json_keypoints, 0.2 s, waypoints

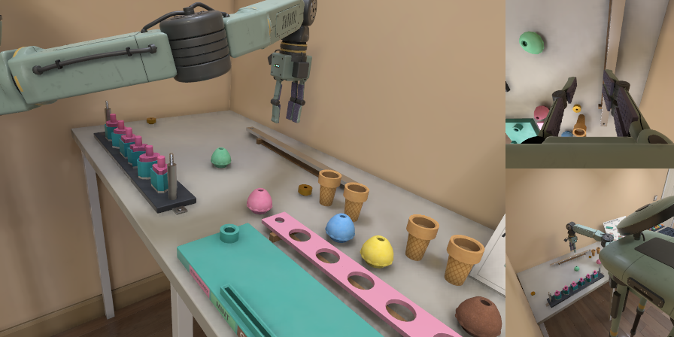R 847 -42 138, -3 1 -100, 100 -5 -3, 44. Base. Camera 265 -695 370, 55 73 -41, 81 -58 6
{"arm": {"points": [849.7, -42.9, 257.7, 814.5, -39.9, 138.6, 878.8, -43.1, 136.9]}, "base": [0.0, 0.0, 0.000]}

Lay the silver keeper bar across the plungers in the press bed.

{"arm": {"points": [885.9, -57.3, 237.8, 852.8, -56.5, 118.0, 917.2, -56.5, 117.5]}, "base": [0.8, -0.5, 0.000]}
